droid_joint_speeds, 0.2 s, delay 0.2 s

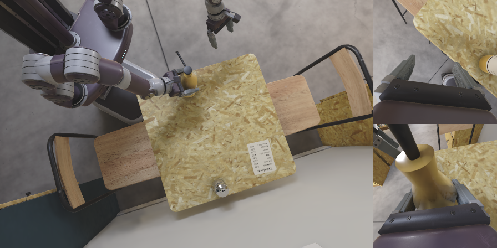R joints -27 13 45 101 149 39 13, 471 99 876, 56 64 -53, 76 -66 -1, 84. L joints 26 16 30 91 33 29 111, 500 337 879, 38 -11 -92, -27 -96 1, 94. Torso joints 598. Camera 591 -178 1855, -5 10 -99, 89 46 0

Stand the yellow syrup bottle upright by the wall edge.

[0.01, -0.16, -0.15, 0.10, -0.18, -0.18, 0.21, 0.22, 0.00, 0.01, 0.00, -0.01, 0.00, 0.00, 0.00, 0.00, 0.000]
